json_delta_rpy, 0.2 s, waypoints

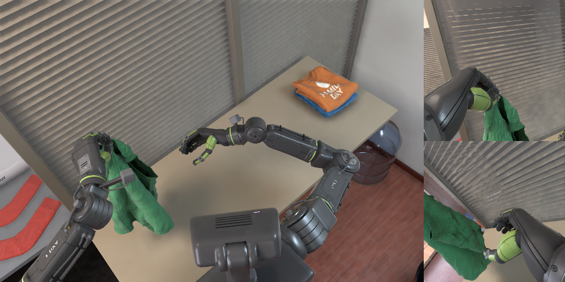R 465 -168 291, 0 94 -34, 100 0 -1, 51, tips 15 13 124, 21 80 125, 4 80 125, -13 80 122, -27 82 109. L 480 36 532, 54 -57 -62, -76 -2 -64, 0, tips 17 -47 122, 18 -59 126, 4 -53 124, -13 -50 122, -28 -52 109. Base. Camera -203 141 1290, 52 -31 -79, -63 -77 -12

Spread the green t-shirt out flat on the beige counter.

{"right": {"position": {"x": 7.3, "y": 8.2, "z": 2.6}, "rotation": {"roll": 1.0, "pitch": -0.3, "yaw": -1.9}, "grip": 0.53, "thumb": {"thumb_x": 0.1, "thumb_y": 0.1, "thumb_z": 0.0}, "index": {"index_x": -0.1, "index_y": -0.2, "index_z": 0.0}, "middle": {"middle_x": 0.0, "middle_y": -0.3, "middle_z": 0.0}, "ring": {"ring_x": 0.1, "ring_y": -0.6, "ring_z": 0.0}, "little": {"little_x": -0.1, "little_y": -0.7, "little_z": 0.0}}, "left": {"position": {"x": 6.4, "y": 3.3, "z": 1.7}, "rotation": {"roll": -0.3, "pitch": 0.5, "yaw": 5.2}, "thumb": {"thumb_x": 1.2, "thumb_y": -21.1, "thumb_z": -11.0}, "index": {"index_x": 1.8, "index_y": 17.7, "index_z": -6.8}, "middle": {"middle_x": 0.8, "middle_y": 4.2, "middle_z": -2.6}, "ring": {"ring_x": 0.0, "ring_y": -0.8, "ring_z": 0.0}, "little": {"little_x": 0.1, "little_y": 0.0, "little_z": 0.0}}, "base": {"forward": -0.1, "left": 0.4, "turn_left": 0.0}}
